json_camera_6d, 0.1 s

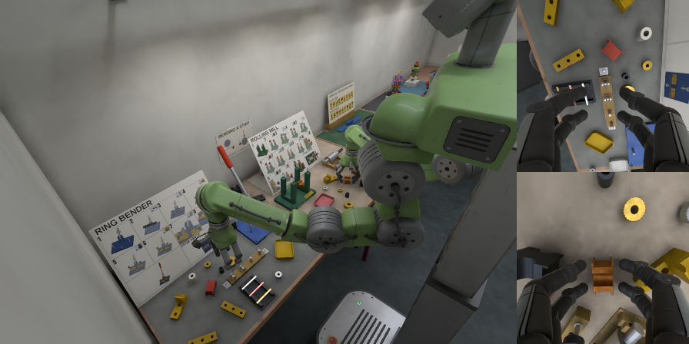R 452 34 1319, 7 81 58, -97 -7 22, 43, tips 18 -29 146, 18 30 146, -18 30 146, -18 -30 146. L -101 271 835, 7 81 58, -57 -44 69, 43, tips 18 29 147, 18 -29 147, -18 -29 147, -18 29 147. Base. Camera 841, -7 -81 -58
{"right": {"position": [0.452, 0.034, 1.319], "rotation": [-0.224, 0.577, -0.785, -0.972, -0.072, 0.224], "gripper": 0.043, "thumb": [0.018, -0.029, 0.146], "index": [0.018, 0.030, 0.146], "middle": [-0.018, 0.030, 0.146], "ring": [-0.018, -0.030, 0.146]}, "left": {"position": [-0.101, 0.271, 0.835], "rotation": [-0.817, 0.379, -0.434, -0.572, -0.441, 0.692], "gripper": 0.043, "thumb": [0.018, 0.029, 0.147], "index": [0.018, -0.029, 0.147], "middle": [-0.018, -0.029, 0.147], "ring": [-0.018, 0.029, 0.147]}, "base": [0.000, 0.000, 0.000]}

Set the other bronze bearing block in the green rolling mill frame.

{"right": {"position": [0.452, 0.034, 1.319], "rotation": [-0.224, 0.578, -0.785, -0.972, -0.072, 0.224], "gripper": 0.037, "thumb": [0.018, -0.025, 0.146], "index": [0.018, 0.025, 0.146], "middle": [-0.018, 0.025, 0.146], "ring": [-0.018, -0.025, 0.146]}, "left": {"position": [-0.101, 0.271, 0.835], "rotation": [-0.817, 0.379, -0.434, -0.572, -0.440, 0.692], "gripper": 0.043, "thumb": [0.018, 0.030, 0.147], "index": [0.018, -0.030, 0.147], "middle": [-0.018, -0.030, 0.147], "ring": [-0.018, 0.030, 0.147]}, "base": [0.000, 0.000, 0.000]}
